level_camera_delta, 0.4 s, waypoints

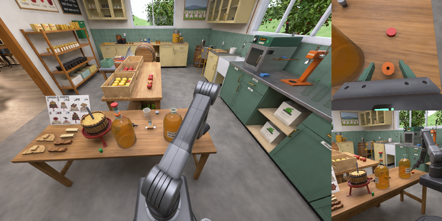R 233 779 678, -17 80 58, 96 0 28, 70. Base. Camera 843, 0 62 78, 100 0 0

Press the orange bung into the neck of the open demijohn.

R502527499500500499500 B500500500
